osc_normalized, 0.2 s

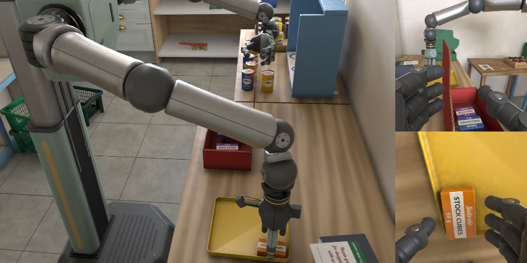R 641 -435 847, 0 0 -100, 12 99 0, 58, tips 0 -40 145, 23 36 147, 0 36 147, -23 36 147. L 589 185 1065, -23 -97 1, -97 23 -1, 39, tips 0 29 145, 23 -28 146, 0 -28 147, -23 -28 147. Base. Camera 573 -1073 1642, -13 80 -58, 99 13 -5

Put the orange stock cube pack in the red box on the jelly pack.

[0.004, -0.001, -0.048, 0.000, 0.000, 0.000, 0.15, 0.000, 0.017, 0.000, 0.000, 0.000, 0.000, 0.000, 0.000, 0.000, 0.000, 0.000, 0.000, 0.000, 0.000, 0.000, 0.000, 0.000, 0.000, 0.37, 0.000, 0.000, 0.000, 0.000, 0.000, 0.000, 0.000, 0.000, 0.000, 0.000, 0.000, 0.000, 0.000, 0.000, 0.000]
